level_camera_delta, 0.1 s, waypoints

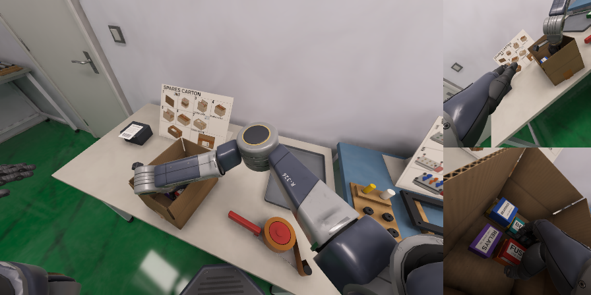R -160 586 304, -7 99 -10, 54 12 83, 63, tips 15 7 124, 21 86 126, 4 86 125, -12 86 122, -27 89 109. L -511 364 140, 14 97 22, -51 26 -82, 30, tips 56 -104 74, 27 -144 97, 4 -153 102, -18 -145 97, -40 -123 85. Base. Head -3 47. Camera 1425, 0 73 68, 100 0 0

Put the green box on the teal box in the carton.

R500473500499500500501t500500500i500501500m500500500r500500500l499501500 L500500500t499500500i500501501l500500500 B500499500 E496498
